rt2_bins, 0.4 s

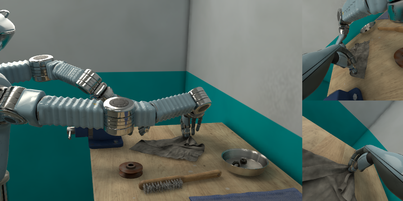R 612 -515 29, 0 0 -100, 85 52 0, 4, tips 16 78 126, 25 99 127, 7 100 127, -11 100 123, -28 103 107. L 412 -407 76, 1 0 -100, -72 69 -1, 25, tips 16 -69 127, 25 -110 127, 6 -110 127, -11 -110 123, -28 -113 106. Camera -475 -1027 500, 81 51 -27, 54 -84 3

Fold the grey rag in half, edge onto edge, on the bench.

0 128 128 128 128 128 128 190 127 123 129 128 130 128 128 130 128 128 129 128 128 131 127 128 128 128 128 128 128 195 128 128 128 128 128 128 128 128 128 128 128 128 128 128 128
